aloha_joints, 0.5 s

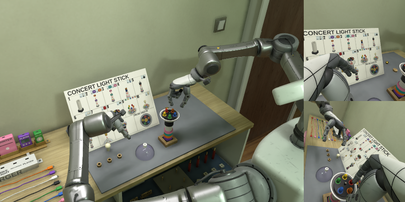R joints 94 58 -83 101 -85 43 -157, 597 -31 228, -5 12 -99, 73 68 5, 16, tips 15 28 134, 16 73 136, 7 47 80, -11 43 71. L joints 42 67 -32 95 -85 53 -153, 634 227 188, -11 -59 -80, -99 17 1, 85, tips 10 0 134, 25 -101 137, 6 -102 135, -11 -43 72. Torso joints 647. Base. Camera -137 686 986, 64 -50 -59, -60 -80 3
[0.729, 1.167, -0.551, 1.651, -1.475, 0.934, -2.670, 0.82, 0.010, 0.000, 0.134, 0.025, -0.101, 0.137, 0.006, -0.102, 0.135, -0.011, -0.043, 0.072, 1.632, 1.019, -1.457, 1.759, -1.488, 0.756, -2.737, 0.15, 0.015, 0.028, 0.134, 0.016, 0.073, 0.136, 0.007, 0.047, 0.080, -0.011, 0.043, 0.071, 0.647, 0.000, 0.000, 0.000]

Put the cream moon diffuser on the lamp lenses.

[0.948, 1.108, -0.772, 1.827, -2.268, 1.332, -1.723, 0.49, 0.014, -0.019, 0.134, 0.026, -0.088, 0.136, 0.006, -0.080, 0.136, -0.011, -0.043, 0.071, 1.407, 1.241, -1.374, 1.776, -1.218, 0.669, -2.844, 0.15, 0.015, 0.028, 0.134, 0.016, 0.073, 0.136, 0.007, 0.047, 0.080, -0.011, 0.043, 0.071, 0.647, 0.000, 0.000, 0.000]
